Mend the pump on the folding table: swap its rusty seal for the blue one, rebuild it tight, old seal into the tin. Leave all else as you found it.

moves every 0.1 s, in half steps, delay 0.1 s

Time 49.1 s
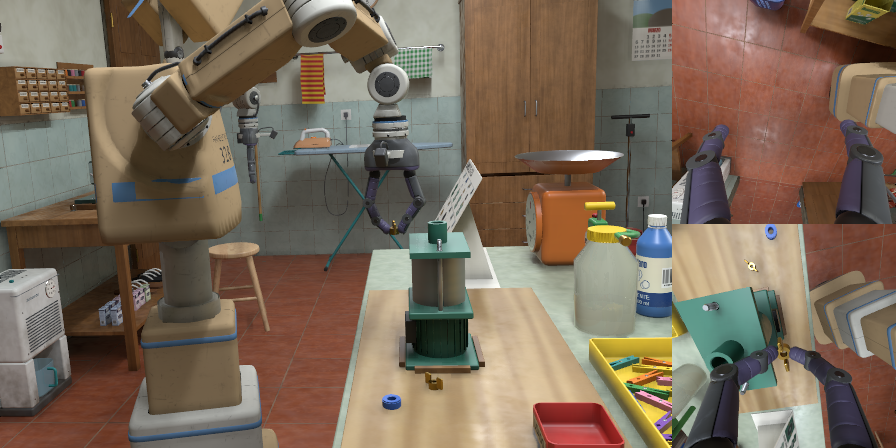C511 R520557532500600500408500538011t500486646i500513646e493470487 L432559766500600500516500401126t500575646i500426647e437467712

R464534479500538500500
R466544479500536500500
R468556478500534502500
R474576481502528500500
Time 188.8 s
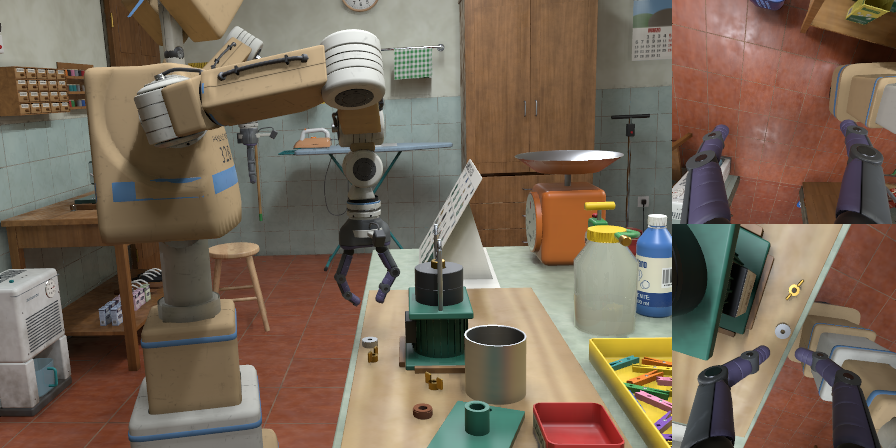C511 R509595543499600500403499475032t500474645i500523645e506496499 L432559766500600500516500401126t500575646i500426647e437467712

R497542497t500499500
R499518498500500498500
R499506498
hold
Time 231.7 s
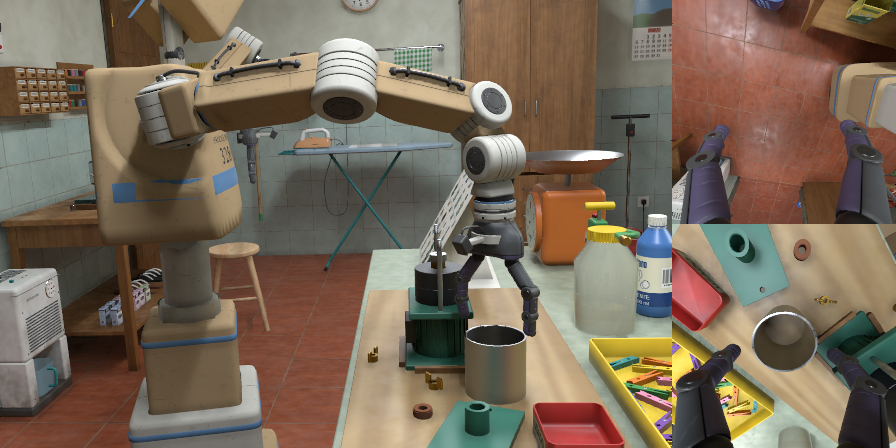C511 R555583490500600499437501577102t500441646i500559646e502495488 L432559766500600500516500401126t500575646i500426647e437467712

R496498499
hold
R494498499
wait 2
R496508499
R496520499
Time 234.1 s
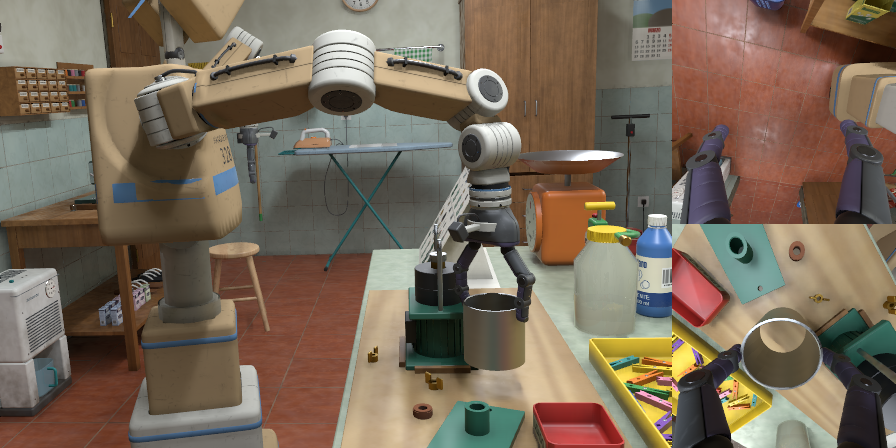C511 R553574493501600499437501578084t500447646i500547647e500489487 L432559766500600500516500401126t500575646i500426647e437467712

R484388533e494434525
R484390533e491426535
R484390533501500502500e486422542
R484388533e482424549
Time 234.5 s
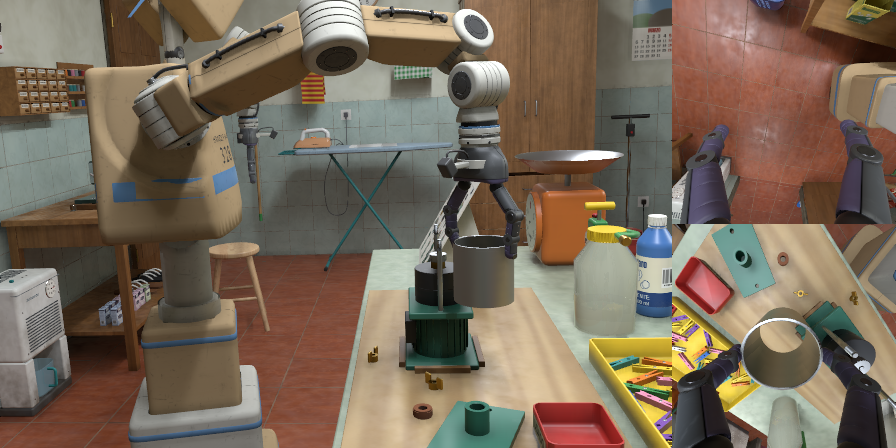C511 R551552500501600500437501578084t500447646i500547647e497474491 L432559766500600500516500401126t500575646i500426647e437467712

R484392533e482430557
R480398538e479436561
R473430561e478450548
R463466586e482466533
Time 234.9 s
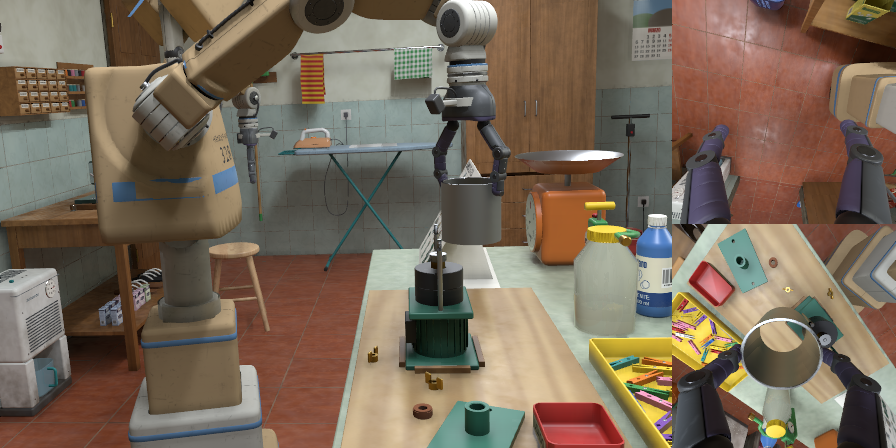C511 R547532510501600500437500578084t500447646i500547647e492461500 L432559767500600500516500401126t500575646i500426647e437467712

R457490599e490480524
R460502597e496488524
R471532569e508506508
R484562533
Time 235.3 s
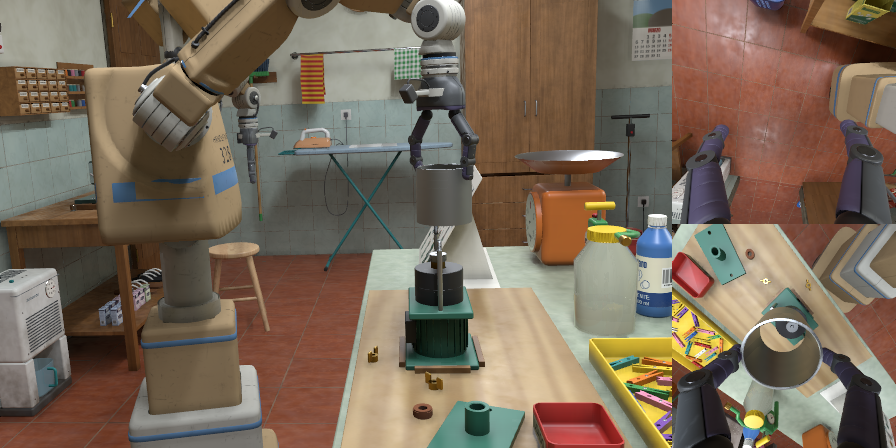C511 R540534529500600499437501577084t500447646i500547647e491458503 L432559767500600500516500401126t500575646i500426647e437467712

R494566509
R498546500
R497522497
hold
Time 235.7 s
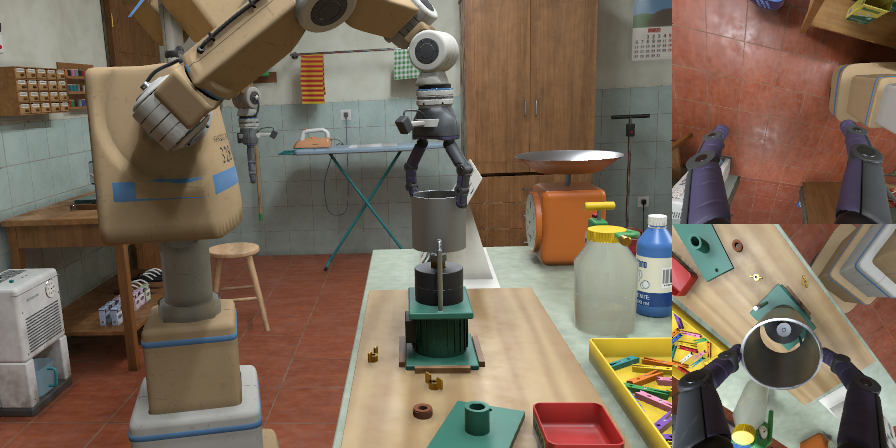C511 R540545530500600500437500578084t500447646i500547647e494463500 L432559766500600500516500401126t500575646i500426647e437467712

hold
hold
R499498498
hold
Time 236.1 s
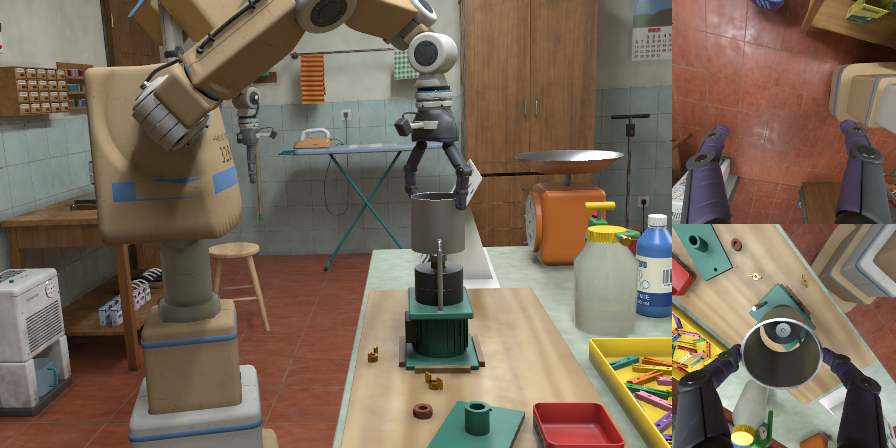C511 R539545530500600500437500578084t500447646i500547647e494463500 L432559766500600500516500401126t500575646i500426647e437467712

R499498498
R499498496
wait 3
R494504499
R494512499
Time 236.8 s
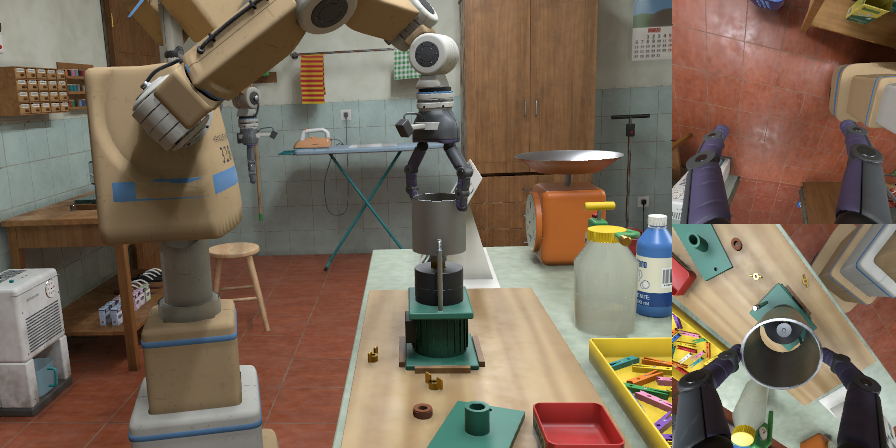C511 R540545530500600500437500578084t500447646i500547647e494463500 L432559766500600500516500401126t500575646i500426647e437467712

R494518499
R497520497
R497530497
R499540498
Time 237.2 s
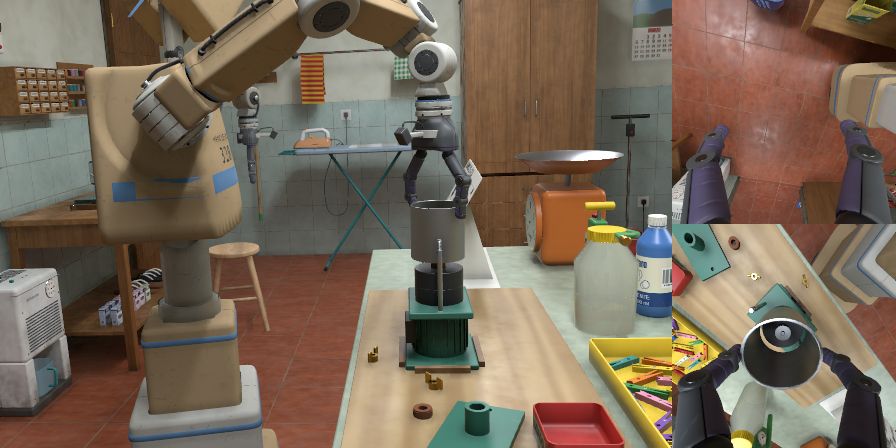C511 R539550530500600500437500578084t500447646i500547647e495466498 L432559766500600500516500401126t500575646i500426647e437467712

R497550497
R499552498
R497550497
R497544497e517536498
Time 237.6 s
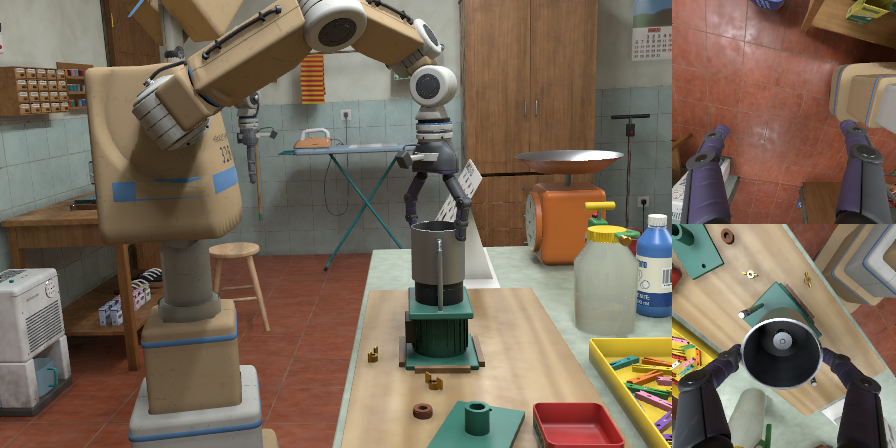C511 R539560530500600500437500578084t500447646i500547647e499472497 L432559766500600500516500401126t500575646i500426647e437467712

R497532497
R499522498
R499510498
hold
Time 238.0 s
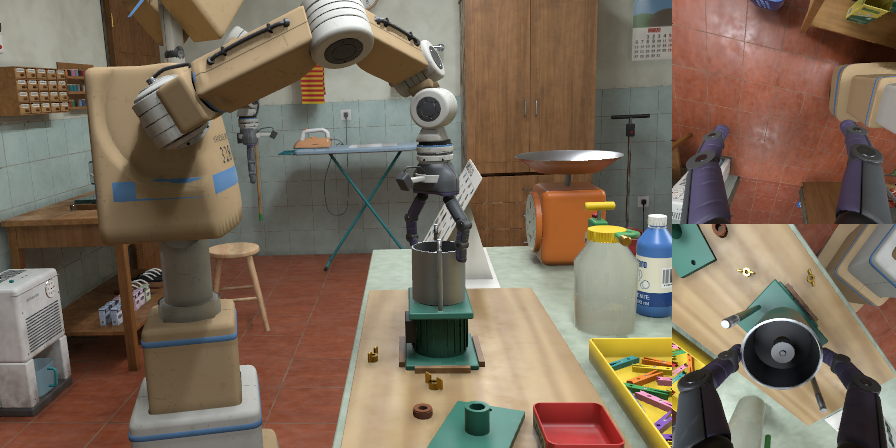C511 R539567530500600500437500578084t500447646i500547647e500476497 L432559766500600500516500401126t500575646i500426647e437467712

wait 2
Rt500508500i500489499
Rt500499500i500499500
R499496498t500498500i500502500
R497490497t500496500i500504500
R497476497t500492500i500510500
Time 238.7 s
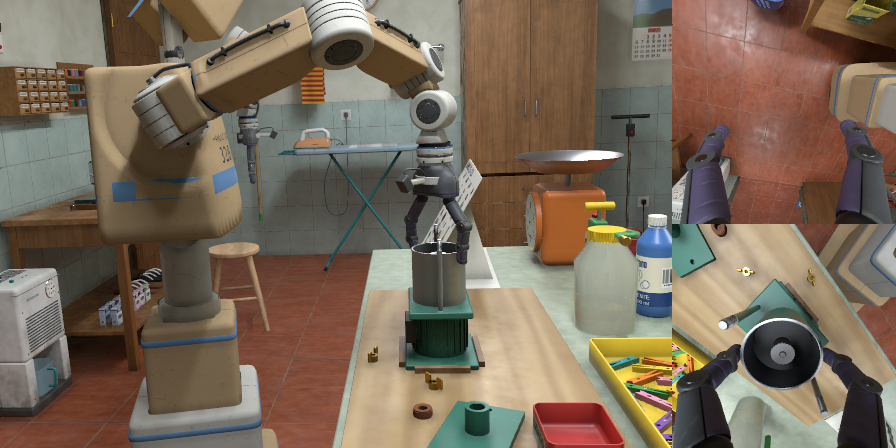C511 R539567530500600500437500578089t500445646i500550646e500476496 L432559766500600500516500401126t500575646i500426647e437467712

R497460495t500505500i500501500
R498442485500496500500t500517500i500499500
R498434467500492500500i500501500
R500446432500482500500i500502500
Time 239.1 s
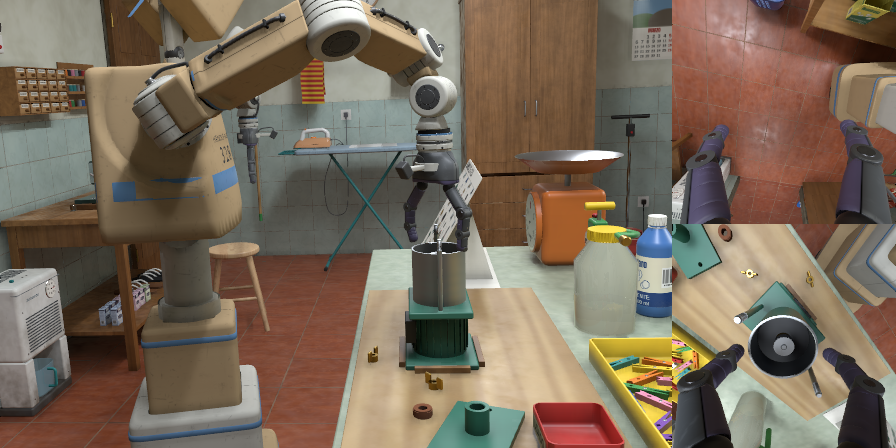C511 R539558528500600500435500576083t500453646i500553647e497471495 L432559767500600500516500401126t500575646i500426647e437467712

R502470402500474500500t500502500
R501496387500470500500t500501500
R500516389500470500500t500503500
R500542399498474500500t500505500
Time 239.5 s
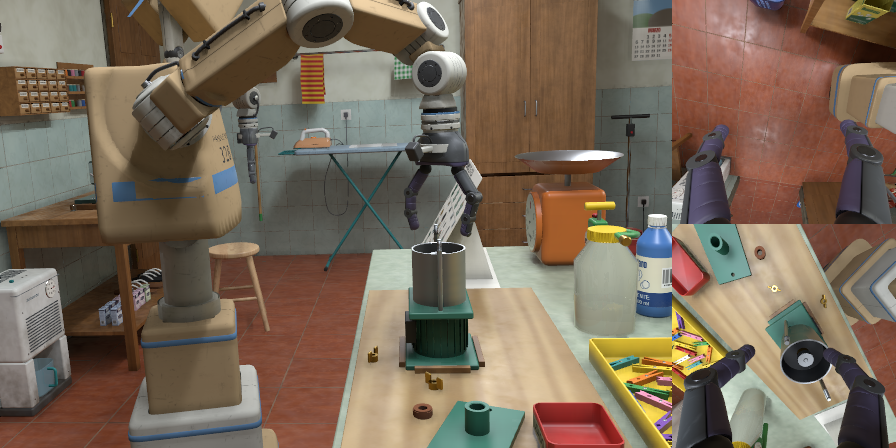C511 R540553509500600501423500563080t500458646i500555647e491470483 L432559766500600500516500401126t500575646i500426647e437467712

R500560409498476500500t500511500e498546458
R499572411498476500500t500501499i500496500e500558457
R499574411498476500500t500505499i500486501e501562461
R499572411498476500500t500505500i500490500e500560467
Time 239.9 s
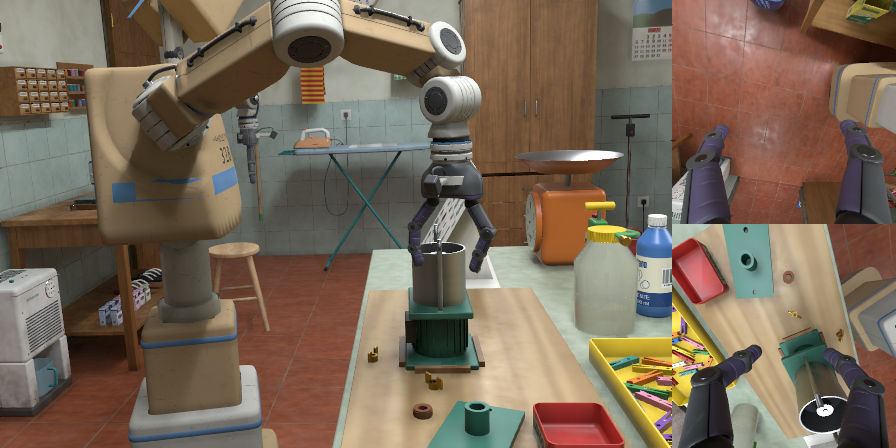C511 R540566490500600500413500549071t500465646i500553647e490481474 L432559767500600500516500401126t500575646i500426647e437467712

R499572411500476500500t500504501i500489500e499564471
R501572412500476498500t500503500i500489499e499562477
R501574412499476498500t500501500i500488500e502566484
R500570416499478498500i500493500e504564491
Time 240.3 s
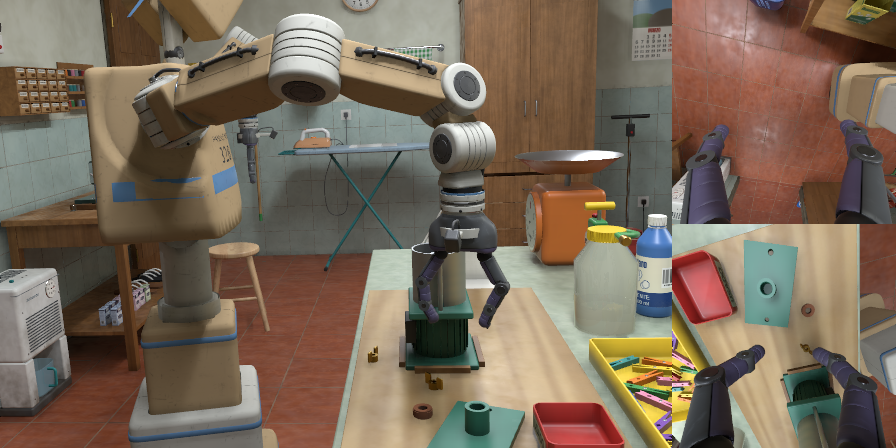C511 R541581472500600501406499533051t500470646i500538647e490493469 L432559766500600500516500401126t500575646i500426647e437467712

R499564421499480498500t500506499i500493499e508558502
R501548438500484498500t500501500i500496500e515546508
R502530459499488498500t500503499i500494499e512532511
R498516481t500497500i500498500e505518505
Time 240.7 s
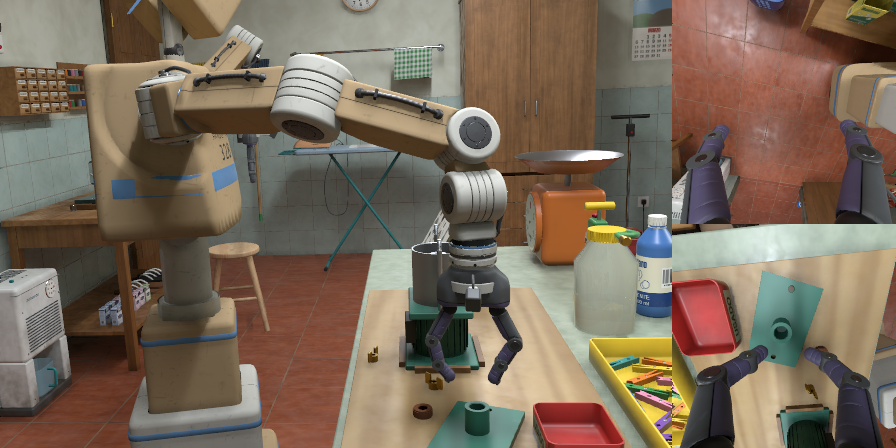C511 R541594458499600501402499521041t500473646i500530646e492503470 L432559766500600500516500401126t500575646i500426647e437467712

hold
R498498500500500500500t500497501i500501501
hold
R498498501
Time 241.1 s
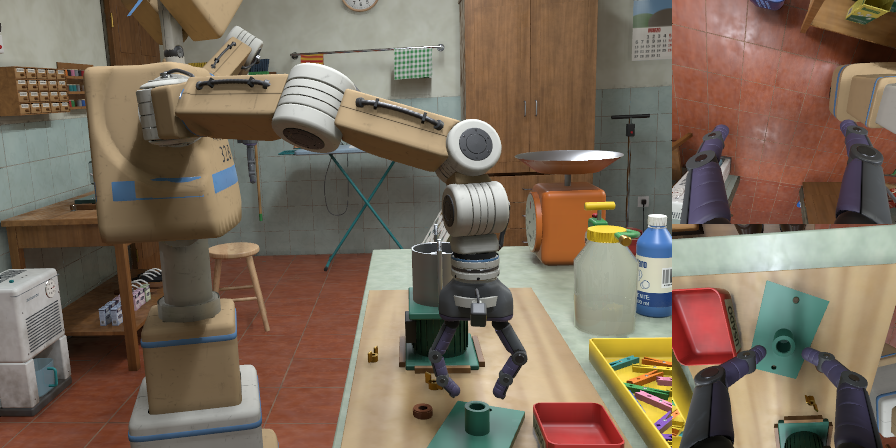C511 R541595456500600500402500519042t500470646i500529646e492504470 L432559766500600500516500401126t500575646i500426647e437467713

hold
hold
hold
hold
R498496501
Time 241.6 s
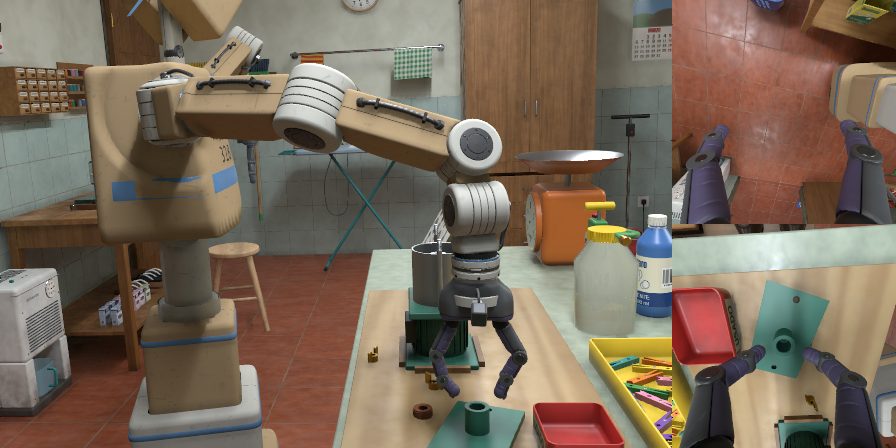C511 R541595456500600500402500519043t500470646i500529647e492504470 L432559766500600500516500401126t500575646i500426647e437467713

hold
hold
R496498501
hold
hold
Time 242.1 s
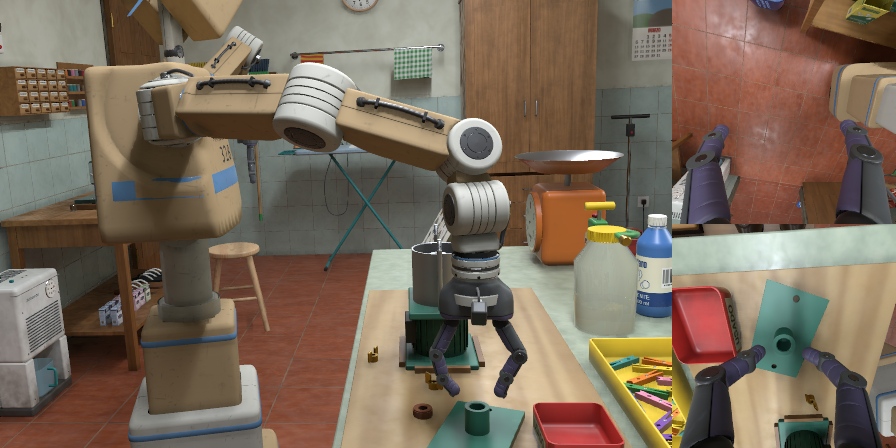C511 R541595457500600500402500519043t500470646i500529647e492503470 L432559766500600500516500401126t500575646i500426647e437467713

R498508500
R498520501
R498530501
R498534501t500505500i500495500
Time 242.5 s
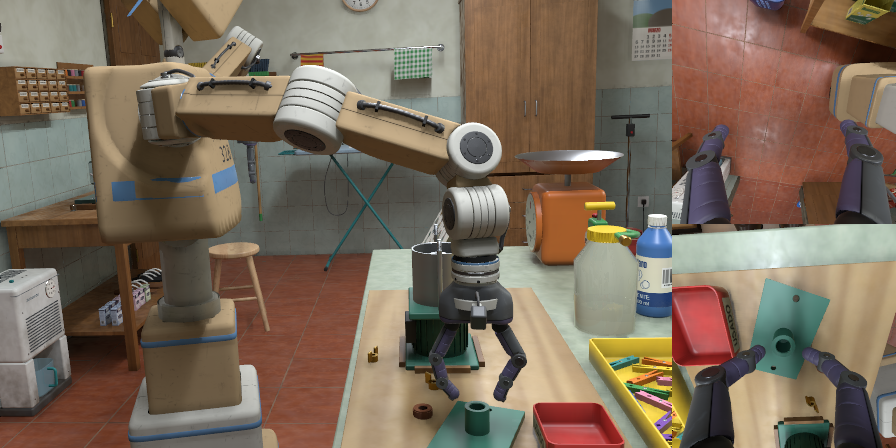C511 R541598457500600500402500519043t500470646i500529647e493506471 L432559766500600500516500401126t500575646i500426647e437467713

R496530499
R496524499t500506500i500494500
R498512500t500505500i500494500
Rt500501500i500494500
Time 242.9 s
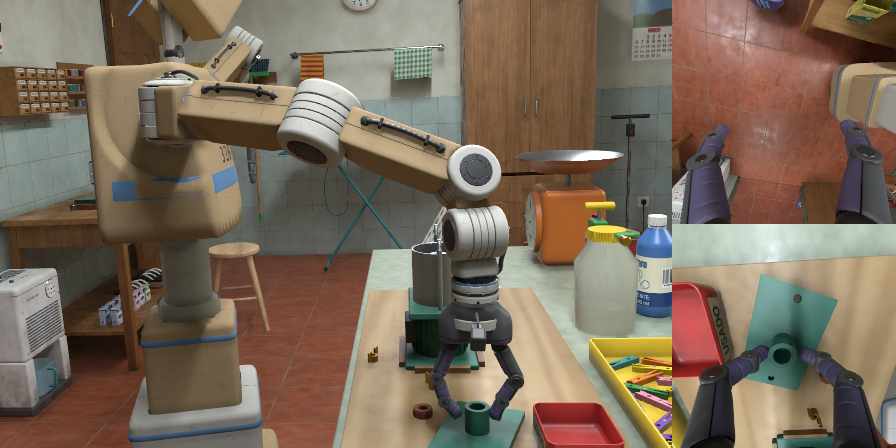C511 R541604457500600500402500519032t500476646i500524647e493509472 L432559766500600500516500401126t500575646i500426647e437467713

R496498499t500499500i500494500
Rt500505498i500494498
Rt500515495i500484493
R498498500t500522492i500474488
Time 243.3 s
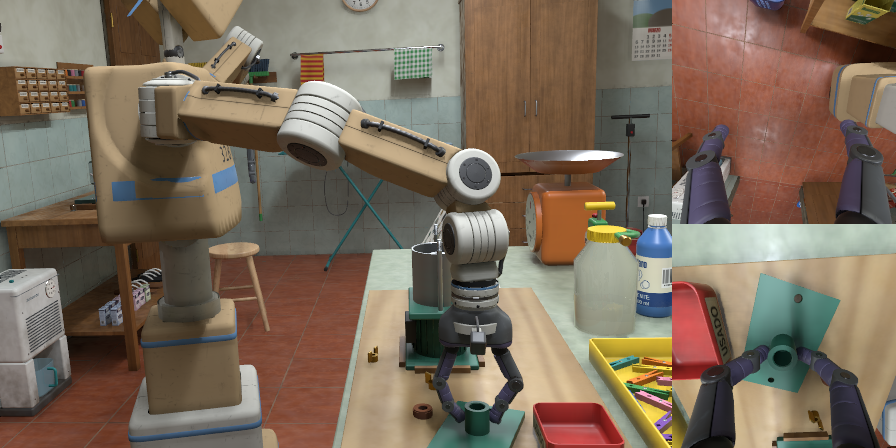C511 R541604457500600500402500519026t500477646i500520647e493509472 L432559766500600500516500401126t500575646i500426647e437467713

Rt500522491i500471486
R496494499t500522491
R496484499
R498468501
R498446510
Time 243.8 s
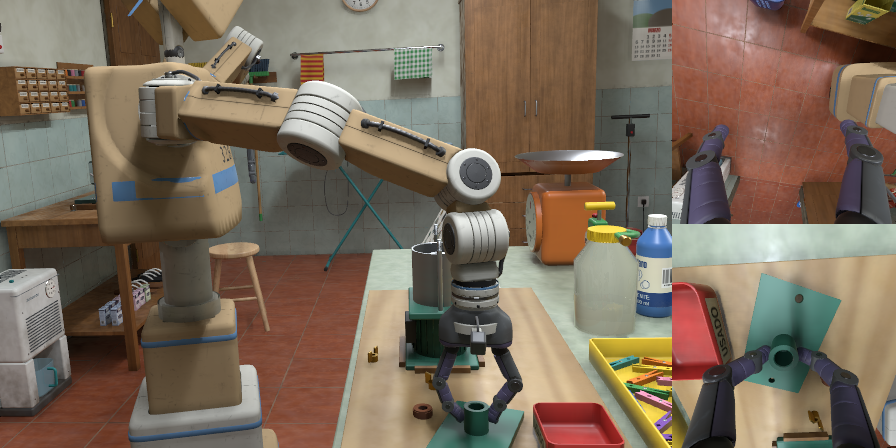C511 R541603457500600500402500519025t500479646i500520646e493508471 L432558766500600500516500401126t500575646i500426647e437467713

R498420524500496500500
R497408538500494500500
R495404552500492500500
R496404559500492500500
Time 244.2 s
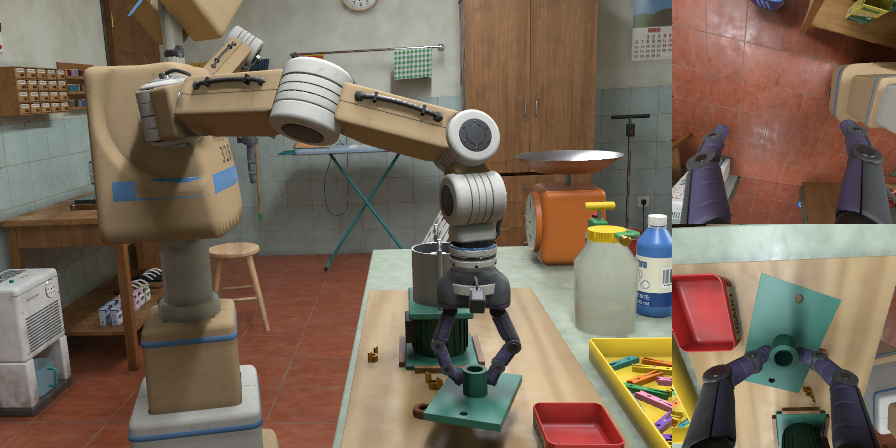C511 R541588462501600500401501517025t500479646i500520646e490497467 L432558766500600500516500401126t500575646i500426647e437467713

R497402563502492500500e500446510
R497402563501492502500e503438521
R495402563501492502500e505430530
R495402563500492502500e504428536
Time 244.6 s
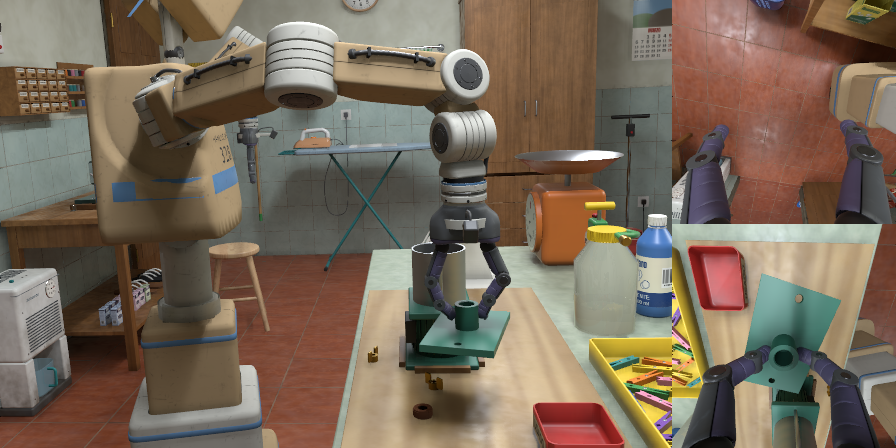C511 R541569475501600500401501510025t500479646i500520646e488485469 L432559766500600500516500401126t500575646i500426647e437467712

R495404563500492500500e504428542
R496408565500490500500e503430548
R497416569502490500500e503434554
R497440580501488502500e509452554
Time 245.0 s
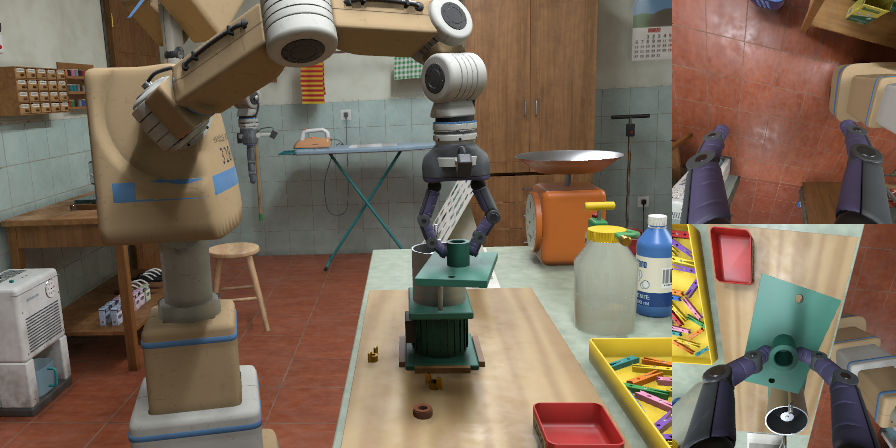C511 R540551488501600500400501504025t500479646i500520646e488471477 L432559766500600500516500401126t500575646i500426647e437467712

R495470596500486502500e518474552
R495494606500486502500e524492551
R496502608502486500500e525496556
R497500604502486500500e520488561
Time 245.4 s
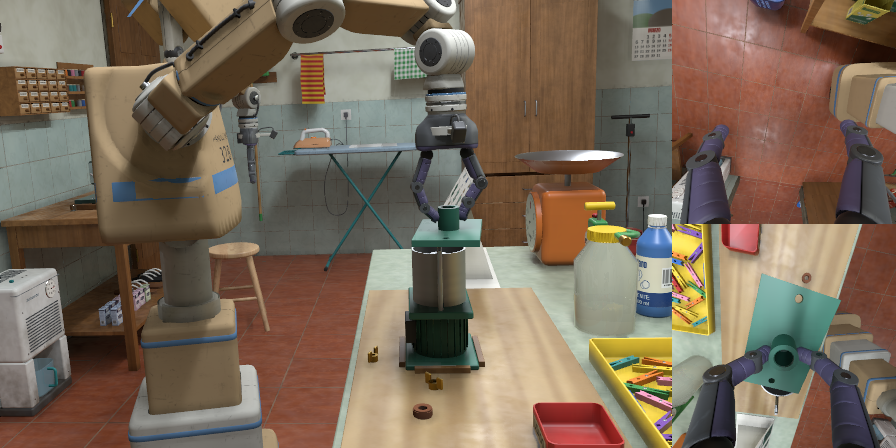C511 R540546508500600499400500495025t500479646i500520646e492467487 L432559766500600500516500401126t500575646i500426647e437467712

R495500598502486500500e517486564
R495500581502488500500e515492555
R494502556502492500500e513500540
R499502531502494499500e509502523
